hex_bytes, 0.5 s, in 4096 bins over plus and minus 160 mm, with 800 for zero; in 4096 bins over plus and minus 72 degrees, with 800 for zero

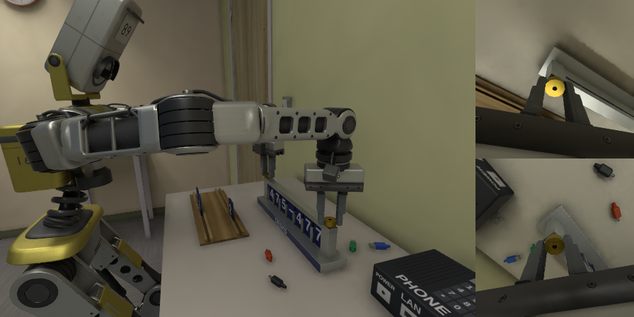R 191 275 483, 0 100 0, -98 0 17, 27. L 94 275 811, 0 100 0, 58 0 -82, 26. Base. Camera 392, -1 26 97, 100 4 0

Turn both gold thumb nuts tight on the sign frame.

80080080080080080088C800800800800800800896800800800
